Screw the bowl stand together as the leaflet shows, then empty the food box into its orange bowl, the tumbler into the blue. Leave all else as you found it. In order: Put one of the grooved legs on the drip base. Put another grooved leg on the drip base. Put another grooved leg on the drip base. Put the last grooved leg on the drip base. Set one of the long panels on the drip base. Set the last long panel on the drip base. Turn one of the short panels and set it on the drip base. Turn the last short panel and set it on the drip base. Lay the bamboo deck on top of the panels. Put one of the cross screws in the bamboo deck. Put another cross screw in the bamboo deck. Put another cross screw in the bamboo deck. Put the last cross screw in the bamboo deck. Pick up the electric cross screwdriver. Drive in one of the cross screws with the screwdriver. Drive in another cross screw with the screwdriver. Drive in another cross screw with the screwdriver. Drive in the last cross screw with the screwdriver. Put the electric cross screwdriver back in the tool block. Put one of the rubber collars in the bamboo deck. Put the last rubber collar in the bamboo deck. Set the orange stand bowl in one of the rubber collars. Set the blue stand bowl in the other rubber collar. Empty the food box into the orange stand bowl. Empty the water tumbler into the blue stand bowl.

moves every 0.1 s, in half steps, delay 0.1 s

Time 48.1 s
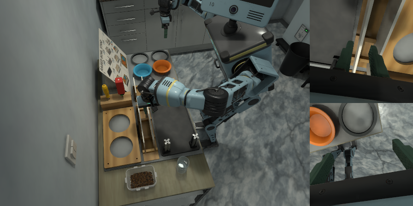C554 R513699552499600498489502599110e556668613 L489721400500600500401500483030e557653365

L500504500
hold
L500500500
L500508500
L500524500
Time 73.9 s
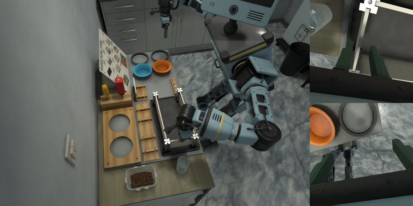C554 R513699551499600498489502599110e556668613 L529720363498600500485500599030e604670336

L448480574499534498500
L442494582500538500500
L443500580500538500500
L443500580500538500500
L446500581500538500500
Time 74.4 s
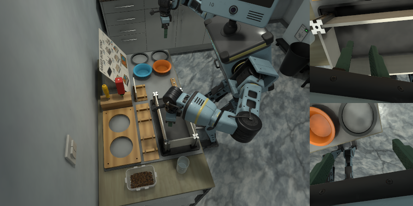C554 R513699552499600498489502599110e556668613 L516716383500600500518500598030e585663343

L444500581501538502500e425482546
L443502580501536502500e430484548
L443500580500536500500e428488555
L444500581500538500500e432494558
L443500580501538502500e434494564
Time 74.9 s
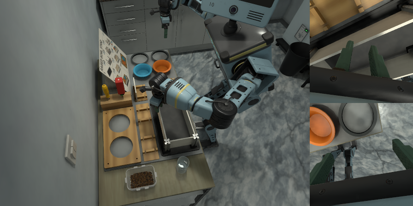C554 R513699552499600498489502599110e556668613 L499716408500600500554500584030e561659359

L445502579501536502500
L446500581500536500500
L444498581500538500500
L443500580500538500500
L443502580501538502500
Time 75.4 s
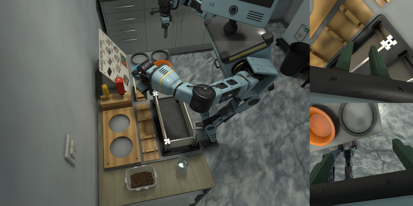C554 R513699552499600498489502599110e556668613 L486716427501600500577499563030e548660375

L444502581501538502500e458506591
L444500581501538502500e462504601
L443500580499536503500
L446506576498534501500
L451514566500532500500
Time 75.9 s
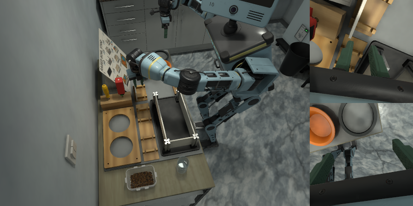C554 R513699552499600498489502599110e556668613 L470717452501600500595499530030e535663408

L461524552501526502500
L477532530499516503500
L489534512
L496520501
L497506499
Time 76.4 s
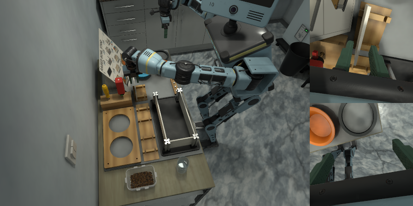C554 R513699552499600498489502599110e556668613 L465724460501600500599499517030e534669423

hold
hold
L500518500
L498536501
L498548501
L500550500
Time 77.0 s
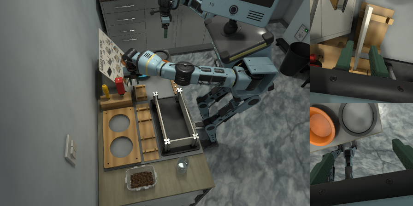C554 R513699552499600498489502599110e556668613 L465727460500600500598500517030e534672423

L500546500
L500538500
L500522500
hold
hold
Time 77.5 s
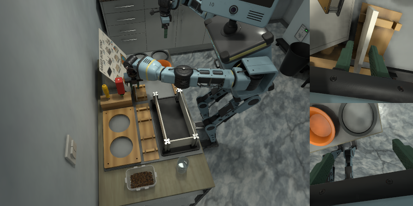C554 R513699552499600498489502599110e556668613 L465738460500600500598500517030e533678424

L500498500501500502470
hold
hold
hold
L499496503
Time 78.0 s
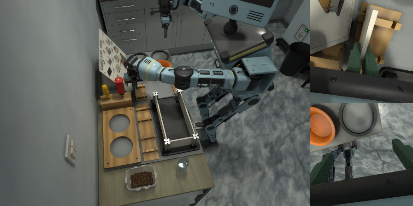C554 R513699551499600498489502599110e556668613 L465738460499600501598500517005e533677423

L501478502e497482503
L500452500e498468501
L501422497500498500500e502454495
L508404497500494500500
L521406493500484500500
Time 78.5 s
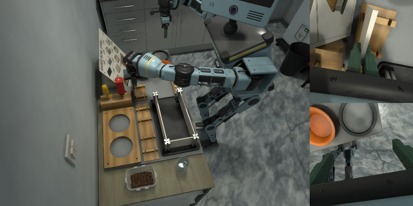C554 R513699552499600498489502599110e556668613 L465728460499600501598500518005e533671422

L534424488499472498500
L543454483501464497500
L545476484502462499500
L545484484500460500500e514476438
L546486486499460498500e514478448
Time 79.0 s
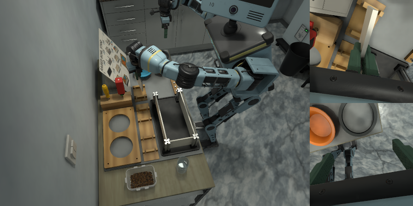C554 R513699552499600498489502599110e556668613 L474711456499600500591501542005e536660408

L546486486501462497500e516480454
L543488485502462499500e516482454
L543488485500462500500e517482458
L545486484500460500500e519478459
L545484484499460498500
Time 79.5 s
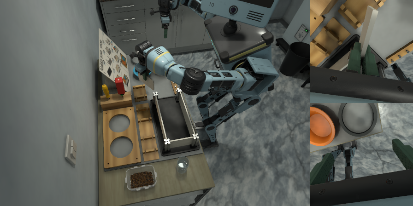C554 R513699552499600498489502599110e556668613 L486708452499600500569501572005e540655395

L545486484501462497500
L545486484502462499500
L545486484500462500500
L544484486499460498500
L544486486499460498500
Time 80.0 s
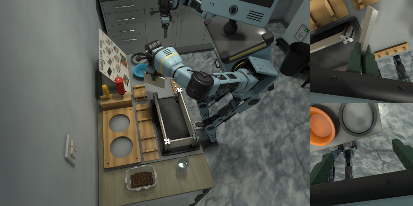C554 R513699551499600498489502599110e556668613 L498704447499600500539501592005e545650384

L543486485500462500500e525480470
L545486484500462500500e526478472
L545486484502460499500e529480468
L543490485502462499500
L540514486499466498500
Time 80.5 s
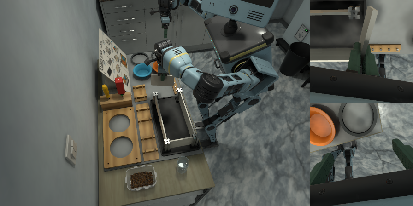C554 R513699552499600498489502599110e556668613 L511700442499600500499500600005e553644375

L534540488499472498500
L519552493500482500500
L506546498500494500500
L502528499
hold
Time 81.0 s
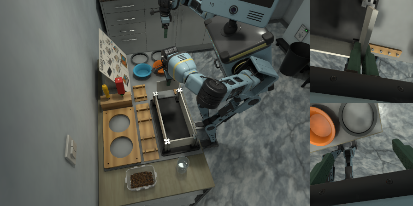C554 R513699551499600498489502599110e556668613 L517710440500600500482500598005e554648372

L500500500
hold
hold
L500506500
L500510500
L500512500
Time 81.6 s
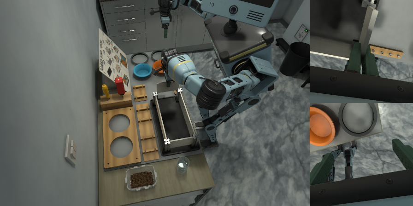C554 R513699552499600498489502599110e556668613 L517711440500600500482500598005e554648371

L500510500
L500510500
L500510500
hold
L500502500
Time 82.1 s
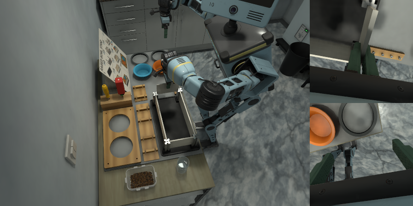C554 R513699552499600498489502599110e556668613 L517714440500600500482500598005e553650371

hold
hold
L500522500e499504498
L500544500e494516500
L500558500e490524501
L498560501e490524501
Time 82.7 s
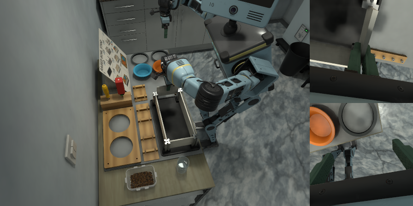C554 R513699552499600498489502599110e556668613 L517720440500600500482500598005e552652371

L500560500
L500554500
L500538500
L500524500
hold
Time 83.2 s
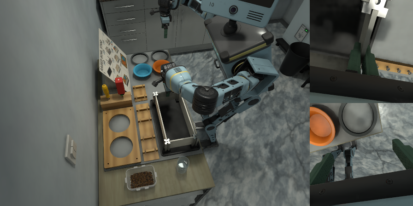C554 R513699551499600498489502599110e556668613 L517734440500600500482500598005e550659372

hold
L500504500
hold
L500500500
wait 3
L500500500500500500525
hold
hold
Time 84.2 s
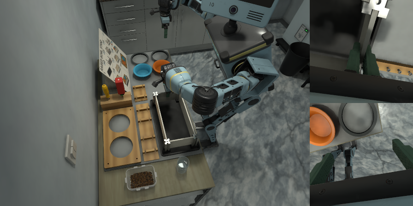C554 R513699552499600498489502599110e556668613 L517734440500600500482500598015e550659372

hold
L500498500
L500482500
L500462500
L491436493
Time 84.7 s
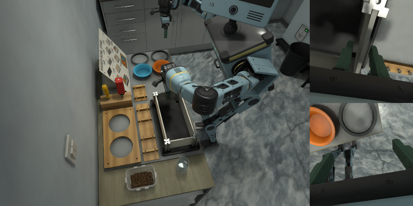C554 R513699552499600498489502599110e556668613 L517731440500600500482500598030e550657372

L481418483499500503500
L456438460498500507500e520476484
L434480439499500509530e517494481
L420508424498500511500
L414516420496500514500
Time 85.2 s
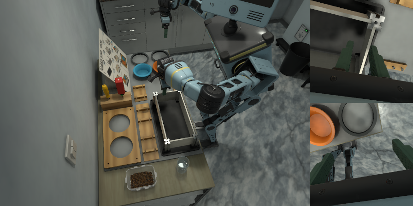C554 R513699552499600498489502599110e556668613 L505718430495600499482500598038e555654368

L415520422496500514500
L417518423498500513500e501520491
L417518423498500513500e497518497
L415518422496500514500e492518503
L415518422496500514500e487520507
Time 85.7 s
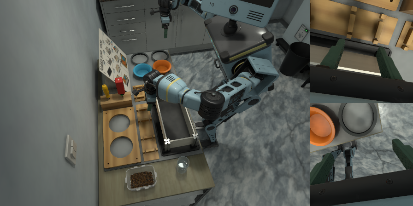C554 R513699552499600498489502599110e556668613 L484722412484599498482499598060e555658366

L416516424496500514500
L416516424496500514500
L417520423496500514500
L419526427496500514500
L428534434498500513500
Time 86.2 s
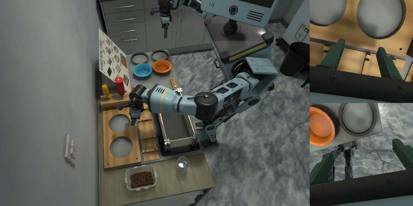C554 R513699552499600498489502599110e556668613 L462727392473596496482499598060e550666369

L451540458499502509500
L476542481498500505500
L492528496
L498512501
hold
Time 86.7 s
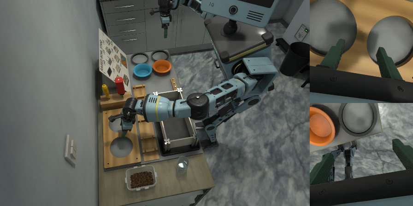C554 R513699552499600498489502599110e556668613 L450736382467594495483499598060e545674376

hold
L494518500
L487536498
L482548498
L480548497501502502500
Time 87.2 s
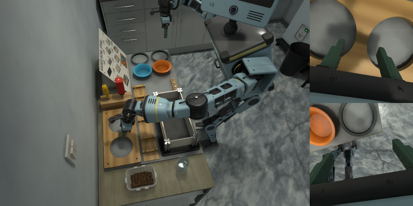C554 R513699552499600498489502599110e556668613 L449740382467594495482499598060e544677378

L482546498
L487538498
L493522498
hold
hold
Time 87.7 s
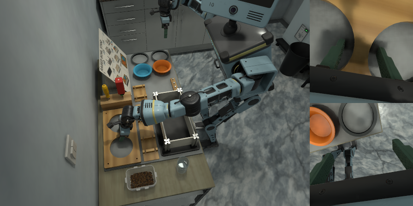C554 R513699552499600498489502599110e556668613 L445751381466594496483498599060e540686387

L500500500500500500460
L500500500500500500460
L500500500500500500460
L499498498500498500460
L500500500500500500468
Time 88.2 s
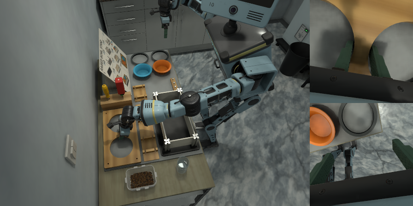C554 R513699552499600498489502599110e556668613 L445751381466594496483498598026e540686387

L500500500500500500500
L500496500
L500478500
L500454500e502466487
L500426500
L503404501
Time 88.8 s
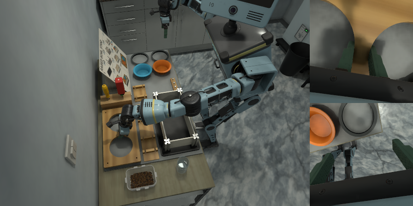C554 R513699551499600498489502599110e556668613 L445747381466594496483499599026e540683386

L508394504
L517396507
L538410510e534436447
L556424514e549440434
L575446520e557448429
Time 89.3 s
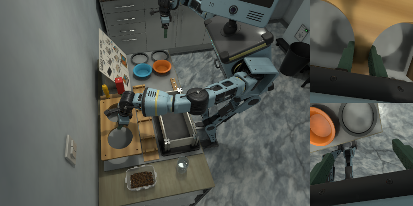C554 R513699552499600498489502599110e556668613 L449721382466594495483499599025e545667377

L587464524
L597474527
L601484528
L602484530e565482449
L602484530
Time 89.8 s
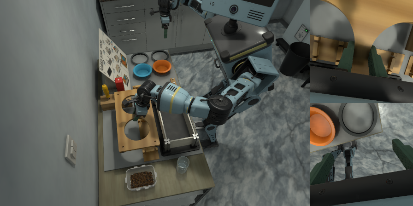C554 R513699551499600498489502599110e556668613 L473711388465594494483500598025e563658358

L602484530
L601480528
L601484528e555496470
L602484530e555492474
L600494530
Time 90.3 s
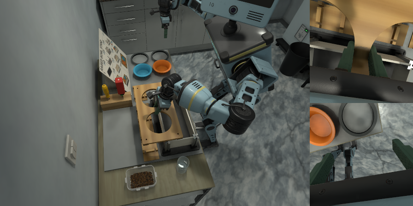C554 R513699551499600498489502599110e556668613 L500707394465594494483500598025e579655347

L597508529
L575536520
L545566512
L522572507
L508556504
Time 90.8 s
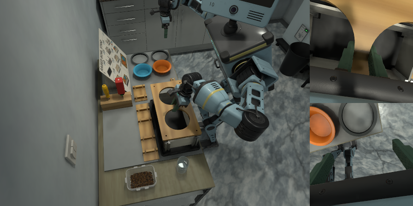C554 R513699551499600498489502599110e556668613 L522716400466594494483500599025e589661342

L503528501e498502501
L500510500
L500498500
hold
hold
L501502502500498500500
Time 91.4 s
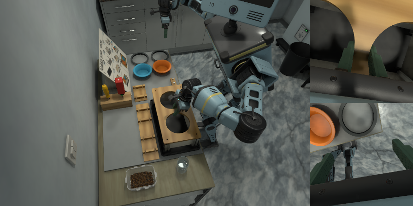C554 R513699552499600498489502599110e556668613 L523721400466594494483500599025e589662342

L501508502
L501510502
L500512500
L500512500
L500512500
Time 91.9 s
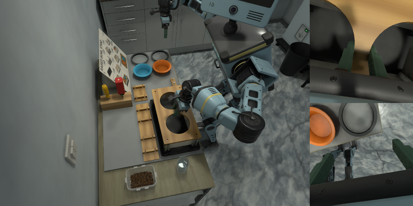C554 R513699552499600498489502599110e556668613 L523723400465594493482500598025e588662342

L502510499
hold
hold
L500506500501500497500
L500500500
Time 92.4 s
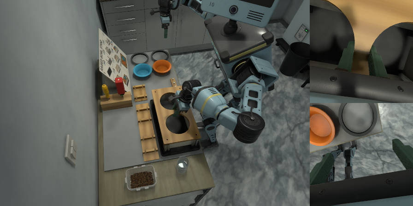C554 R513699552499600498489502599110e556668613 L523724400465593493482500598025e588663342

L500496500500500500500
L501492502
L501490502
hold
hold
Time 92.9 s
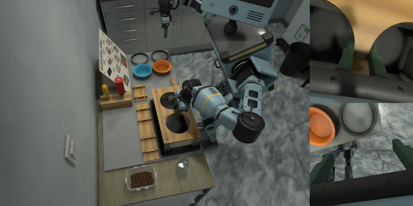C554 R513699552499600498489502599110e556668613 L523723401465593493482500598025e588662342

hold
L501498497
L501500497
L500504500
L501508502
L500510500502500499500
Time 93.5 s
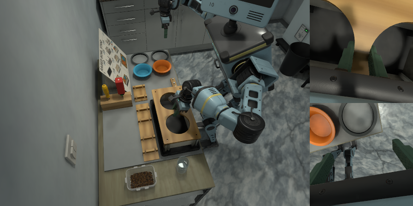C554 R513699551499600498489502599110e556668613 L523724400465593493482500598025e588663342

L500508500503500497500
L501504497
L500502500
hold
hold
L500498500
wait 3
L500500500500500500529
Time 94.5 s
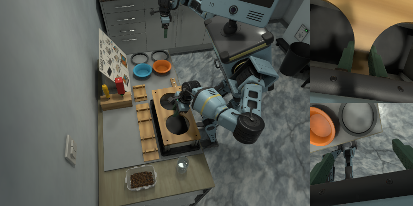C554 R513699552499600498489502599110e556668613 L523725400466594495482499598025e588663341

hold
hold
hold
L503494501
L509476501
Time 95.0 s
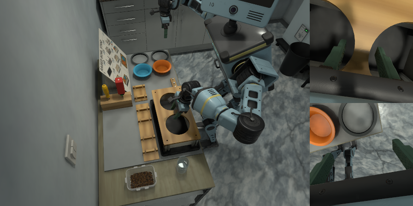C554 R513699552499600498489502599110e556668613 L523725400466594495482499598054e588663341

L516450503
L522426509500504500500
L521426518497510499500
L513460531496522495500
L505492545495532493467e470476517
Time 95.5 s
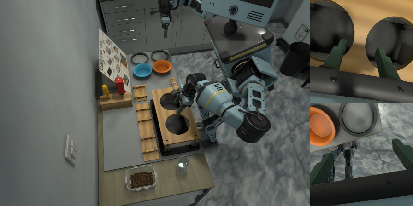C554 R513699551499600498489502599110e556668613 L527710403466594495488500599054e590659342

L503508550495538491500e462480520
L503508550495538491500e462482520
L505508549495536493500
L503508550495536493500
L503508550495538493500
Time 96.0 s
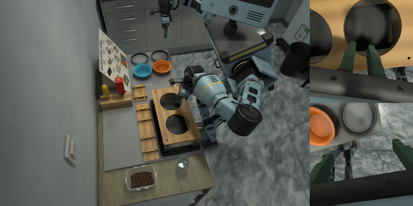C554 R513699552499600498489502599110e556668613 L529712415472596501518505598021e582655346

L504508547495536493500
L505508549495536493500
L505508549495536491500
L504508547495536491500e459486534
L504508547495536493500e461486535
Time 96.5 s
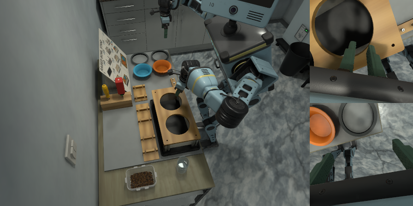C554 R513699551499600498489502599110e556668613 L530714428480598504551507586021e570652354

L504508547495538493500
L504508547495538493500
L504508547495536493500
L504508547494536494500
L504508547494536494500
